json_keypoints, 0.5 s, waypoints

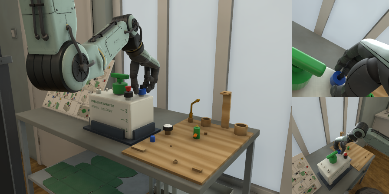R 212 485 180, -10 9 -99, 63 78 1, 34, tips 19 30 148, 31 84 150, 8 83 150, -14 49 72. Base. Camera 301 -458 385, -7 97 -24, 100 7 -1
{"arm": {"points": [223.7, 475.2, 299.2, 194.9, 464.5, 180.1, 228.8, 506.5, 180.4], "thumb": [19.4, 30.4, 148.3], "index": [31.2, 83.6, 150.2], "middle": [8.1, 83.3, 150.2], "ring": [-13.7, 49.5, 71.9]}, "base": [0.0, 0.0, 0.000]}

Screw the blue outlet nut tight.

{"arm": {"points": [230.2, 484.9, 298.6, 212.3, 458.6, 179.7, 216.5, 513.6, 179.7], "thumb": [19.3, 28.9, 148.8], "index": [31.2, 83.7, 150.2], "middle": [8.0, 82.8, 150.1], "ring": [-13.7, 48.5, 78.9]}}
